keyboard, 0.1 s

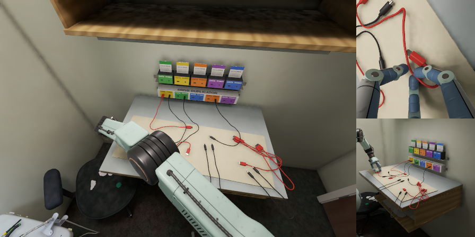R -175 710 394, 50 86 10, -84 51 -18, 9, tips 0 -23 147, 8 1 143, -8 0 143. Base. Head 8 50. Camera 1555, 0 77 64, 100 0 0

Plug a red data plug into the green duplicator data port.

> x3 index 12 7 5 middle -11 7 5
